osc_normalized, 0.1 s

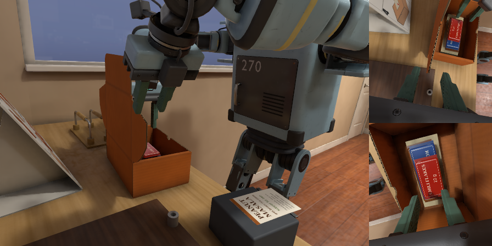R 514 -34 137, 1 2 -100, 100 -2 1, 36. L 604 184 251, -1 -51 -86, -100 2 0, 36. Base. Camera 778 557 346, -53 -79 -29, -84 54 7

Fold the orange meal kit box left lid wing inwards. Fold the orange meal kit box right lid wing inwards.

[-0.022, -0.102, 0.090, 0.057, -0.005, 0.001, 0.34, 0.000, 0.000, 0.000, 0.000, 0.000, 0.000, 0.35, 0.000, 0.000, 0.000]
